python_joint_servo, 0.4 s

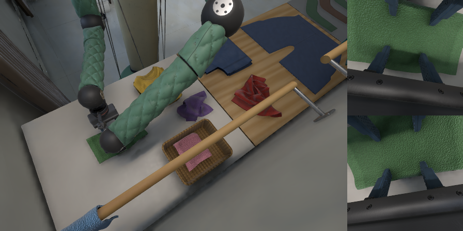R joints 9 -5 -11 93 3 -88 -19, 738 -68 31, 23 14 -96, 51 -86 -1, 59. L joints 69 13 -107 63 98 -64 -103, 804 -29 29, -24 -14 -96, -51 86 1, 60. Torso joints 935. Base. Camera 1031 163 798, -42 6 -91, 4 100 5
right.servo_j([0.165, -0.084, -0.185, 1.624, 0.044, -1.535, -0.340])
right.gripper.move(0.059)
left.servo_j([1.202, 0.235, -1.873, 1.093, 1.709, -1.115, -1.794])
left.gripper.move(0.060)
torso.move(0.935)
base.move(0.000, 0.000, 0.000)

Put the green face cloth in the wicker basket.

right.servo_j([0.163, -0.082, -0.185, 1.609, 0.045, -1.515, -0.342])
left.servo_j([1.190, 0.227, -1.871, 1.073, 1.704, -1.110, -1.802])
